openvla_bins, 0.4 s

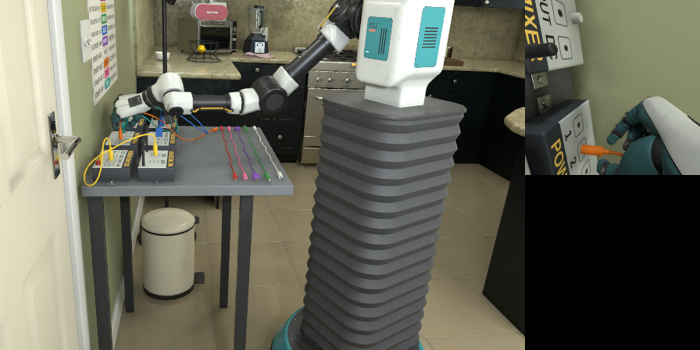R -451 -155 1524, -46 48 74, -83 5 -55, 10, tips 15 29 124, 15 65 125, 6 44 74, -10 41 66, -21 39 59. Base. Camera 1338, 6 -94 -34

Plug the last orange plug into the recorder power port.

134 87 108 128 128 128 28 128 128 128 128 128 128 128 128 128 128 128 128 128 128 128 128 128 128
